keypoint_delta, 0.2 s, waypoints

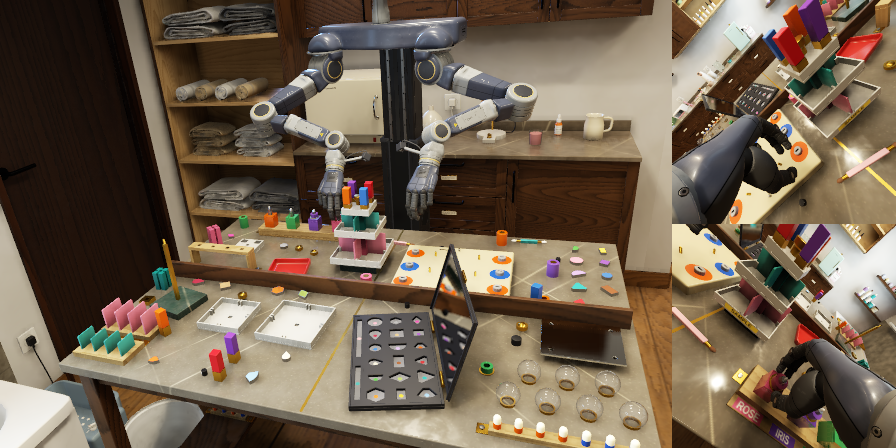R -56 669 1588, -3 100 -5, -23 -6 -97, 27, tips 15 26 124, 24 68 125, 6 67 125, -10 40 65, -21 39 59. L 182 619 1431, -1 100 -3, 51 3 86, 26, tips 15 -26 124, 23 -67 126, 6 -68 126, -10 -40 66, -21 -39 59. Base. Camera 752, -4 40 91, 100 9 0

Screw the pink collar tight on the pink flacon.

R500499499499500495502501506t500503500i500496500m500495500r500500501l500500501 L501500500t500500501i500499500m500500500r500500500l501500500 B500500500
